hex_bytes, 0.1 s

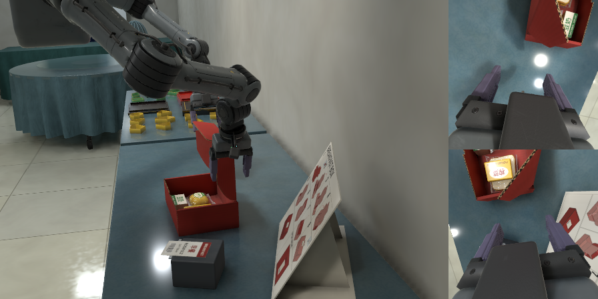R -7 488 1338, -8 94 32, 97 0 24, 82. L -81 479 1807, 9 93 -36, -97 0 -24, 82. Base. Camera 1479, -1 30 95, 100 4 0

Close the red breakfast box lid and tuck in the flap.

7FD8997DA7FF8237FE20885C806827800800800213800800800
